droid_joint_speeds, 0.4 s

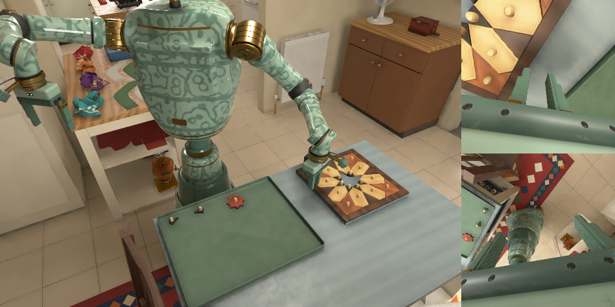R joints 117 50 -106 105 -109 108 -161, 424 -249 1201, 1 0 -100, 0 -100 0, 110. L joints -33 31 33 110 77 -110 -100, 163 513 867, 0 1 -100, 86 -50 0, 26. Torso joints 437. Base. Camera 998 463 1670, -74 -23 -63, -26 96 -5

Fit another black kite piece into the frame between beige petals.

[0.01, 0.00, 0.00, 0.00, 0.00, 0.00, 0.00, 0.00, 0.46, -0.02, -0.63, 0.19, -0.11, -0.35, 0.89, 0.76, -0.002, 0.000, 0.000, 0.000]
